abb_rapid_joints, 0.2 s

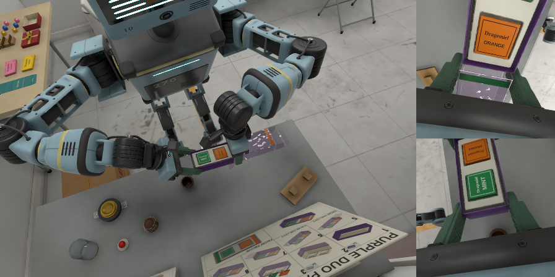R joints 136 47 -101 113 -62 45 -27, 489 -67 163, 7 70 -71, 99 -11 -1, 58. L joints 129 21 -85 94 -83 99 -22, 504 61 152, 0 3 -100, -99 12 0, 62. Torso joints 340. Camera 807 -90 785, -51 13 -85, 38 92 -9
T_ROB_R: MoveAbsJ [135.8,47.5,-100.7,113.2,-61.7,44.9,-27.3], vmax, fine, tool0;
T_ROB_R: g_MoveTo 57.9;
T_ROB_L: MoveAbsJ [129.3,20.7,-84.9,94.4,-82.7,98.6,-22.5], vmax, fine, tool0;
T_ROB_L: g_MoveTo 62.4;
Set_torso [340.4];

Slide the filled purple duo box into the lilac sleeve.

T_ROB_R: MoveAbsJ [134.6,48.8,-100.1,113.8,-61.2,43.9,-28.7], vmax, fine, tool0;
T_ROB_R: g_MoveTo 47.7;
T_ROB_L: MoveAbsJ [129.0,21.5,-84.5,95.2,-82.9,97.8,-22.5], vmax, fine, tool0;
T_ROB_L: g_MoveTo 54.3;
